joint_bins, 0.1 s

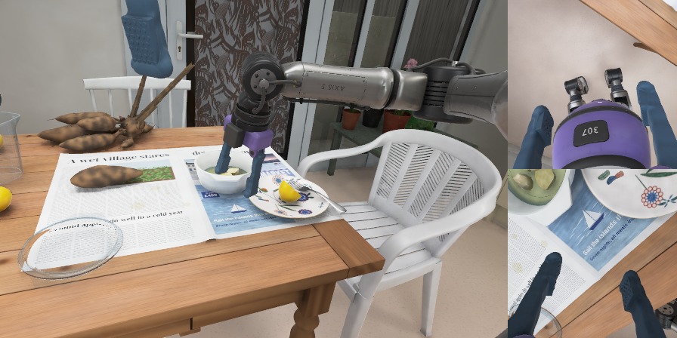R joints 42 75 -44 108 -107 84 -42, 453 -448 111, 17 -3 -98, -93 33 -17, 72. L joints 113 1 -78 86 113 -103 90, 372 -62 377, 0 0 -100, 0 -100 0, 100. Torso joints 176. Camera 212 70 414, 33 -83 -44, -91 -41 9

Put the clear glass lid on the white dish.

132 117 126 129 120 130 128 182 128 128 128 128 128 128 128 255 128
